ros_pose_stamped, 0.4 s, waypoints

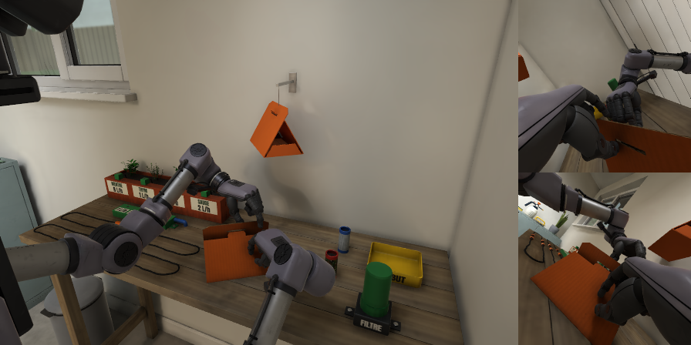R 608 -16 54, 32 58 -75, 36 66 66, 3, tips 15 33 124, 22 60 125, 5 44 74, -11 40 66, -27 38 59. L 647 17 120, -6 -46 -89, -4 89 -46, 28, tips 15 -17 125, 23 -77 126, 5 -44 74, -11 -40 66, -27 -38 59. Base. Camera 34 -374 549, 80 48 -36, 51 -86 -2
right_pose: {position: {x: 0.6083, y: -0.0159, z: 0.0542}, orientation: {x: 0.232, y: 0.906, z: 0.342, w: 0.087}}
right_gripper: {position: 0.0032}
right_thumb: {thumb_x: 0.0150, thumb_y: 0.0333, thumb_z: 0.1245}
right_index: {index_x: 0.0216, index_y: 0.0596, index_z: 0.1254}
right_middle: {middle_x: 0.0050, middle_y: 0.0436, middle_z: 0.0743}
right_ring: {ring_x: -0.0113, ring_y: 0.0403, ring_z: 0.0658}
right_little: {little_x: -0.0271, little_y: 0.0379, little_z: 0.0592}
left_pose: {position: {x: 0.6470, y: 0.0165, z: 0.1196}, orientation: {x: 0.015, y: -0.971, z: 0.236, w: 0.033}}
left_gripper: {position: 0.0282}
left_thumb: {thumb_x: 0.0150, thumb_y: -0.0169, thumb_z: 0.1251}
left_index: {index_x: 0.0232, index_y: -0.0766, index_z: 0.1256}
left_middle: {middle_x: 0.0050, middle_y: -0.0437, middle_z: 0.0740}
left_ring: {ring_x: -0.0113, ring_y: -0.0401, ring_z: 0.0658}
left_little: {little_x: -0.0270, little_y: -0.0376, little_z: 0.0591}
base: {forward: 0.0000, left: 0.0000, turn_left: 0.000}

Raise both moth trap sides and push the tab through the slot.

right_pose: {position: {x: 0.6082, y: -0.0158, z: 0.0543}, orientation: {x: 0.233, y: 0.906, z: 0.342, w: 0.087}}
right_gripper: {position: 0.0035}
right_thumb: {thumb_x: 0.0152, thumb_y: 0.0334, thumb_z: 0.1247}
right_index: {index_x: 0.0217, index_y: 0.0598, index_z: 0.1255}
right_middle: {middle_x: 0.0050, middle_y: 0.0438, middle_z: 0.0747}
right_ring: {ring_x: -0.0114, ring_y: 0.0403, ring_z: 0.0659}
right_little: {little_x: -0.0272, little_y: 0.0379, little_z: 0.0593}
left_pose: {position: {x: 0.6422, y: 0.0127, z: 0.1174}, orientation: {x: 0.015, y: -0.971, z: 0.237, w: 0.033}}
left_gripper: {position: 0.0274}
left_thumb: {thumb_x: 0.0150, thumb_y: -0.0183, thumb_z: 0.1249}
left_index: {index_x: 0.0235, index_y: -0.0767, index_z: 0.1256}
left_middle: {middle_x: 0.0050, middle_y: -0.0437, middle_z: 0.0742}
left_ring: {ring_x: -0.0115, ring_y: -0.0399, ring_z: 0.0651}
left_little: {little_x: -0.0274, little_y: -0.0377, little_z: 0.0587}
